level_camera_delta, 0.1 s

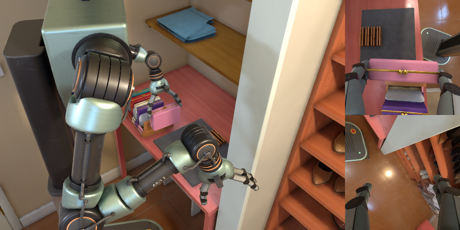R 157 787 565, 40 91 7, 91 -41 11, 126, tips 0 -75 146, 12 74 147, -12 74 147. L -33 1003 1168, 22 93 -29, -87 5 -50, 126, tips 0 77 143, 12 -75 145, -12 -75 145. Base. Camera 1185, 0 66 75, 100 0 0

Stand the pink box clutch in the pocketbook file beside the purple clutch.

R500500500 L470483546497500500494t500477507i500519506m500520506 B500500500
